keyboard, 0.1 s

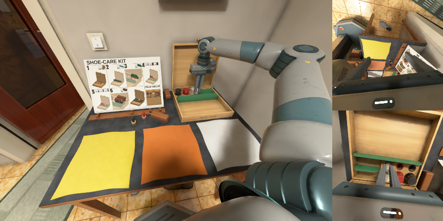R 205 381 636, 0 100 0, -99 0 -14, 12. L -526 177 231, 45 87 22, -45 0 89, 128. Head -26 41. Camera 459, 0 66 75, 100 0 0

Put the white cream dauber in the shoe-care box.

R> f1 x5
